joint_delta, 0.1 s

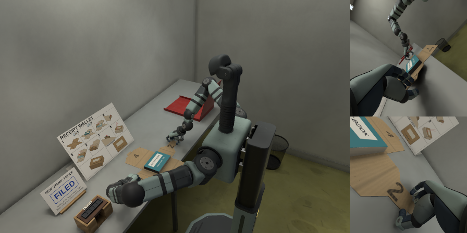R joints 114 40 33 123 30 40 -28, 462 -203 -1, 2 -1 -100, 100 6 2, 28, tips 13 13 91, 13 69 92, 5 38 53, -8 37 47. L joints 115 62 25 99 -6 -46 -116, 432 228 47, 4 -40 -92, -10 91 -40, 17, tips 13 -25 104, 18 -54 105, 3 -55 105, -10 -55 102. Torso joints 694. Base. Camera -199 867 1061, 43 -71 -56, -87 -50 -3

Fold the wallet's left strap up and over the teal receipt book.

R499499500499499500499486t499511496i502485495m500500500r500500500 L482482515512488530513499t500501500i500500500m500500500r500500500 B500500500
